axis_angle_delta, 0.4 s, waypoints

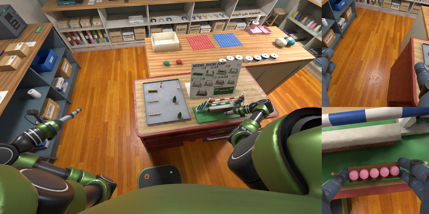R 461 -630 62, 37 -4 -93, -3 -100 3, 75, tips 0 -48 146, 12 44 147, -12 44 147. L 419 399 409, 81 14 -58, 17 -98 0, 126, tips 0 75 145, 12 -74 147, -12 -74 147. Base. Camera 100 -12 904, 51 -8 -86, -16 -99 0

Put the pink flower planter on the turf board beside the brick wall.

right position: 0.1 0.1 -1.7; rotation: 0.23 0.97 0.06 0.6; gripper: 6.1; thumb: 0.0 1.0 0.0; index: 0.0 -1.0 0.0; middle: 0.0 -0.9 0.0
left position: 0.0 0.0 0.0; rotation: -0.90 0.43 0.01 0.1
base: 0.0 0.0 0.0
